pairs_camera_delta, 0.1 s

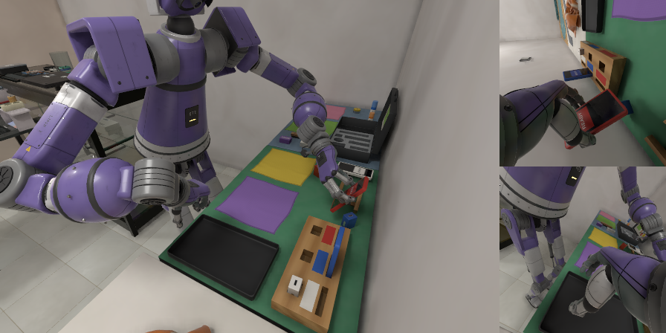R -155 120 610, -13 78 62, 47 -50 73, 64, tips 15 8 124, 24 86 126, 6 87 125, -10 41 66. L 284 71 660, 76 65 -7, 49 -49 72, 58, tips 15 -10 125, 23 -82 125, 6 -82 125, -10 -43 56. Base. Camera 1351, -2 -83 -55

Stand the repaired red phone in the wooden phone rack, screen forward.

R: position x=+0 y=+0 z=+0 grip=+1 thumb thumb_x=+0 thumb_y=+0 thumb_z=+0 index index_x=+0 index_y=+0 index_z=+0 middle middle_x=+0 middle_y=+0 middle_z=+0 ring ring_x=+0 ring_y=+0 ring_z=+0 | L: position x=-24 y=+18 z=-40 rotation rx=-7.2 ry=+6.7 rz=-10.9 grip=-15 thumb thumb_x=+1 thumb_y=-36 thumb_z=-8 index index_x=-1 index_y=+20 index_z=-3 middle middle_x=+0 middle_y=+19 middle_z=-5 ring ring_x=+0 ring_y=+0 ring_z=+0 | base forward=+0 left=+0 turn_left=+0.0
